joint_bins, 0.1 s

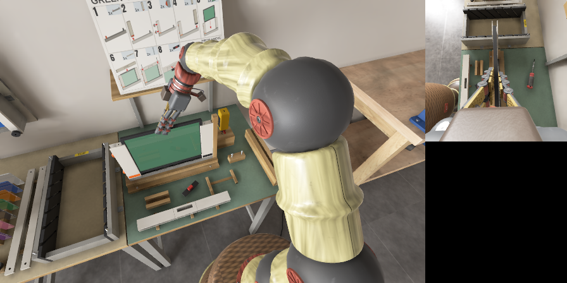R joints -4 -1 34 83 33 66 -101, 577 176 307, -1 50 -87, 100 1 0, 9. Torso joints 156. Base. Head -19 52. Camera 49 168 860, 58 -20 -79, -32 -95 0

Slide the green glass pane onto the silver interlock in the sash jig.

128 128 129 129 129 126 127 0 128 128 128 128 128 128
